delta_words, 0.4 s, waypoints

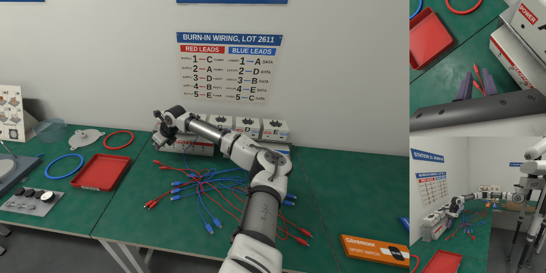R -200 540 609, -43 86 27, 54 1 84, 23. Base. Head 7 39. Camera 656, 0 63 78, 100 0 0

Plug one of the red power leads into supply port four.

R left 25 down 70 away 1 tipaway 1 ccw 10 tipleft 3 B500500500
